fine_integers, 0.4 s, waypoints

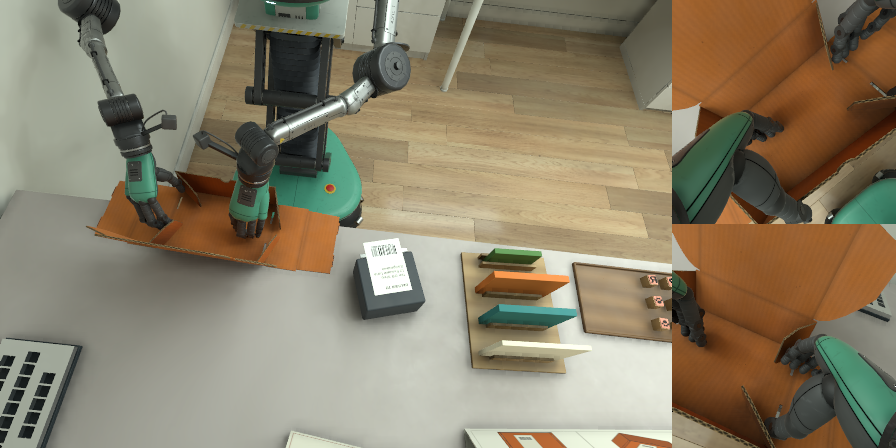R 557 -183 890, -4 35 -94, 100 -4 -5, 72, tips 11 4 124, 21 89 125, 4 91 125, -12 91 121, -27 90 109. L 537 -27 893, -43 -5 -90, -89 19 42, 96, tips 15 9 123, 21 -105 124, 4 -107 125, -12 -107 121, -28 -103 103. Base. Camera 964 166 1689, -45 1 -89, -10 99 6
55691,-18293,89012,-20554,-19602,-3172,7170,1093,364,12400,2069,8945,12523,429,9123,12542,-1249,9125,12120,-2686,8954,10898,53719,-2651,89305,17591,-21084,-3444,9600,1523,949,12281,2137,-10522,12441,351,-10739,12473,-1242,-10730,12131,-2776,-10339,10276,0,0,0

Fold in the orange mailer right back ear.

54670,-22561,87771,-20529,-19468,-3409,7221,1809,263,12467,2109,9018,12519,428,9140,12542,-1252,9110,12120,-2806,9269,10791,53435,-2447,88082,17375,-20771,-3827,9600,1516,791,12299,2143,-10575,12445,316,-11442,12441,-1268,-10694,12118,-2799,-10437,10213,-13,11,3
